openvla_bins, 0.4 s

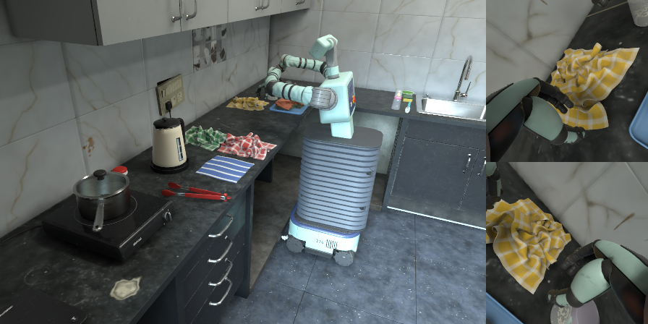R 204 -553 2533, -2 89 45, -93 -18 32, 37, tips 13 15 105, 18 64 106, 3 64 105. L 132 -441 2408, -2 90 44, 74 31 -59, 33, tips 13 -16 105, 18 -62 105, 3 -63 105. Base. Camera 1597, 2 -89 -45

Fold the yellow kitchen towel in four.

112 159 151 128 128 128 117 128 128 128 128 128 128 128 128 128 129 139 139 128 128 128 108 128 128 128 128 127 128 128 128 128 128 128 128
